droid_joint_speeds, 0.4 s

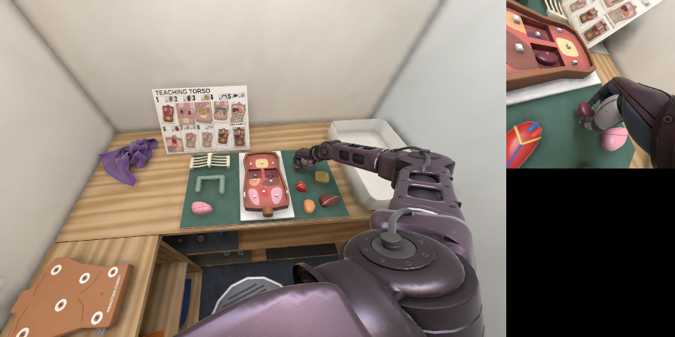R joints 44 67 -75 72 94 -22 -18, 488 -416 53, 0 -1 -100, 97 22 0, 12, tips 12 22 104, 13 55 105, 6 37 59, -8 34 52, -18 34 47. Torso joints 762. Base. Camera 119 -34 676, 56 -24 -79, -40 -91 0

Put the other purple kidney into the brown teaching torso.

[-0.04, 0.06, 0.17, 0.59, -1.84, -0.50, 2.41, 1.00, 0.000, 0.000, 0.000, 0.000, 0.000, 0.000, 0.000, 0.000, 0.000, 0.000, 0.000, 0.000, 0.000, 0.000, 0.000, 0.000, 0.000, 0.000, 0.000]
